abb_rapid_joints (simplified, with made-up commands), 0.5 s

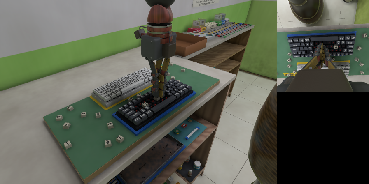R joints -40 14 35 104 0 27 -149, 399 313 73, 0 0 -100, -17 99 0, 0. Torso joints 257. Camera 45 595 364, 72 -43 -54, -53 -85 -3
MoveAbsJ [-40.3,14.1,34.7,103.7,-0.2,27.0,-149.2], v10, fine, tool0;
g_MoveTo 0.0;
Set_torso [256.9];

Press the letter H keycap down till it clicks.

MoveAbsJ [-40.4,15.0,35.3,103.3,-0.2,26.0,-149.1], v20, fine, tool0;
g_MoveTo 0.3;
